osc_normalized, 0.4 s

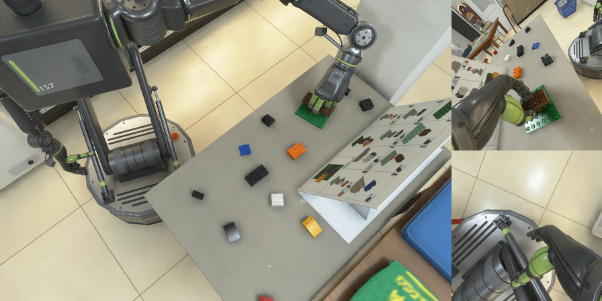R 8 -187 380, 2 78 -63, 27 -61 -74, 96, tips 15 -12 123, 21 106 124, 4 106 125, -13 107 122, -28 104 102. L 224 654 788, 2 -1 -100, -62 78 -1, 26, tips 15 -26 124, 24 -67 125, 7 -67 125, -10 -42 56, -22 -42 51. Base. Camera 650 244 1624, -39 10 -92, 29 96 -2

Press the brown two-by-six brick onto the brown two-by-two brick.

[0.000, 0.000, 0.000, 0.000, 0.000, 0.000, -1.00, 0.000, 0.000, 0.000, 0.000, 0.000, 0.000, 0.000, 0.000, 0.000, 0.000, 0.000, 0.000, 0.000, 0.000, 0.000, -0.005, -0.002, -0.023, 0.000, 0.000, 0.000, 0.76, 0.000, 0.000, 0.000, 0.000, 0.000, 0.000, 0.000, 0.000, 0.000, 0.000, 0.000, 0.000, 0.000, 0.000, 0.000, 0.000, 0.000, 0.000]
